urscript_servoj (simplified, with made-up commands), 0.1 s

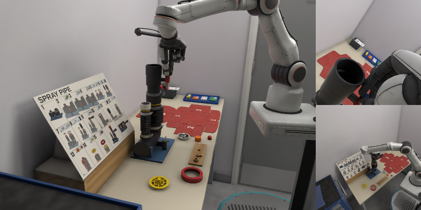R joints -27 28 76 -85 127 78, 615 93 373, -1 -19 -98, -8 -98 19, 0, tips 21 57 176, 34 79 178, 8 75 176, -14 60 82, -31 58 75. Torso joints 568. Base. Camera 526 1194 586, 11 -94 -32, -99 -12 1
servoj([-0.4646, 0.4959, 1.3314, -1.4915, 2.2103, 1.3546])
rq_move(255)
set_thumb([0.021, 0.057, 0.176])
set_index([0.034, 0.079, 0.178])
set_middle([0.008, 0.075, 0.176])
set_ring([-0.014, 0.060, 0.082])
set_little([-0.031, 0.058, 0.075])
set_torso([0.568])
set_base([0.000, 0.000, 0.0000])

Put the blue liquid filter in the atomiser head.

servoj([-0.4646, 0.4963, 1.3321, -1.4895, 2.2067, 1.3575])
rq_move(227)
set_thumb([0.021, 0.049, 0.177])
set_index([0.034, 0.085, 0.178])
set_middle([0.009, 0.084, 0.178])
set_ring([-0.014, 0.057, 0.092])
set_little([-0.030, 0.056, 0.084])
set_base([0.000, 0.000, 0.0001])
